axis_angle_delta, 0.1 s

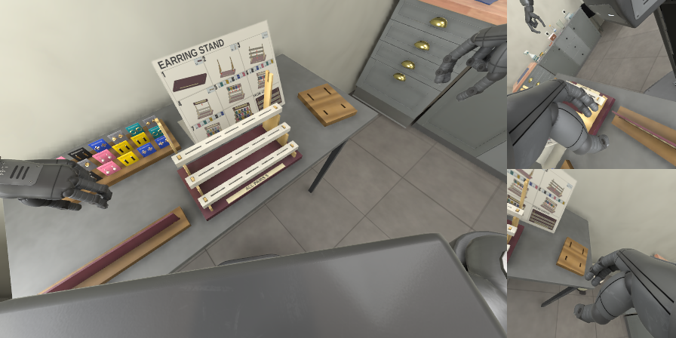R 359 -400 1094, 0 0 -100, 100 0 0, 36, tips 13 15 104, 20 63 105, 5 63 105, -9 34 56, -18 32 50. L 276 266 980, 2 -6 -100, -4 100 -6, 36, tips 13 -15 104, 20 -63 105, 5 -63 105, -8 -33 55, -18 -33 50. Base. Camera 118 -10 1298, 51 -7 -86, -14 -99 0

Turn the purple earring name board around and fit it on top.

right position: 0.0 0.0 0.0; rotation: 0.07 0.90 0.44 0.1; gripper: 3.6; thumb: 0.0 -0.1 0.0; index: 0.0 0.1 0.0; middle: 0.0 0.0 0.0; ring: 0.0 0.0 0.0; little: 0.0 0.0 -0.1
left position: -2.0 2.1 -2.2; rotation: 0.08 -0.05 -1.00 12.1; gripper: 3.6; thumb: 0.0 0.0 0.0; index: 0.0 -0.1 0.0; middle: 0.0 0.0 0.0; ring: 0.0 0.0 -0.1; little: 0.0 0.0 -0.1
base: 0.0 0.0 0.0
